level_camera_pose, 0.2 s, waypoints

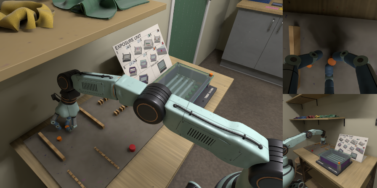R -337 660 520, -28 95 -15, 84 32 44, 23, tips 0 -26 147, 15 6 144, -15 7 143. Base. Camera 690, 1 66 75, 100 -2 0
R416665380472595485584532544023t500500500i500500500m500500500 B500500500

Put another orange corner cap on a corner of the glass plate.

R421661384473595487584531544008t500500501i494499497m506500498
